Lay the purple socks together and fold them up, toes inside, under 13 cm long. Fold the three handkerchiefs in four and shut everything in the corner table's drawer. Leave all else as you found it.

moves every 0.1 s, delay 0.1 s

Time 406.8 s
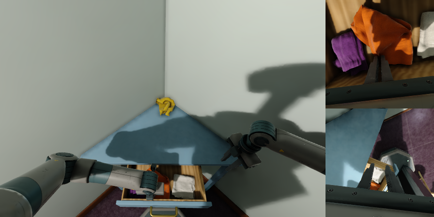C548 R574669314486599496523500403034e651600265 L485725294500600500600500497003e404634301 E500549

L500502498500500500504
L500502498500500500500
L500502498500500500495
L501502498
hold
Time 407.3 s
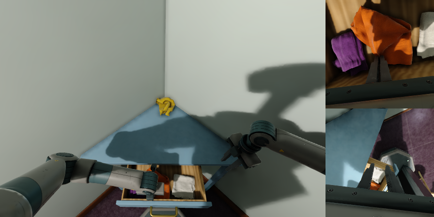C548 R574669314486599496523500403034e651600265 L485725294500600500600500497002e404634300 E500549

hold
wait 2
L500498499
L500493500
L501484502
L501475504
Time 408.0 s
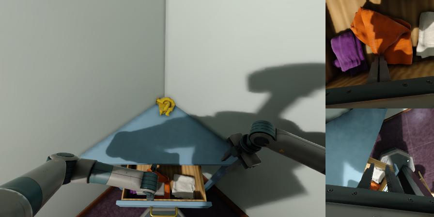C548 R574669314486599496523500403034e651600265 L485724294500600500600500497002e404634301 E500549

L501470505
L501469506
L501473505
L500479503
L500486502
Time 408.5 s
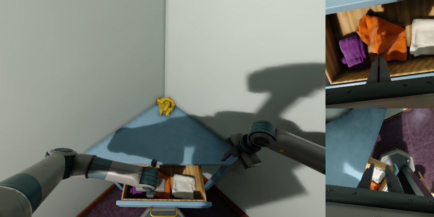C548 R574669314486599496523500403034e651600265 L486713296500600500600500497002e403631305 E500549

hold
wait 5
L500500499
hold
hold
L501496500500499500500
